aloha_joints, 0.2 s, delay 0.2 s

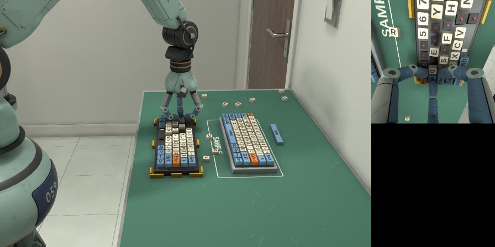R joints -38 42 100 -5 35 -112, 402 322 41, 0 0 -100, -90 45 0, 24, tips 0 -20 132, 17 10 132, -17 10 132. Torso joints 318. Base. Camera 379 -752 540, 3 90 -43, 100 -4 0
[-0.665, 0.726, 1.745, -0.080, 0.612, -1.951, 0.17, 0.000, -0.020, 0.132, 0.017, 0.010, 0.132, -0.017, 0.010, 0.132, 0.318, 0.000, 0.000, 0.000]

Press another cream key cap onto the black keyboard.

[-0.657, 0.720, 1.754, -0.079, 0.608, -1.959, 0.08, 0.000, -0.013, 0.132, 0.012, 0.006, 0.133, -0.011, 0.007, 0.133, 0.318, 0.000, 0.000, 0.000]
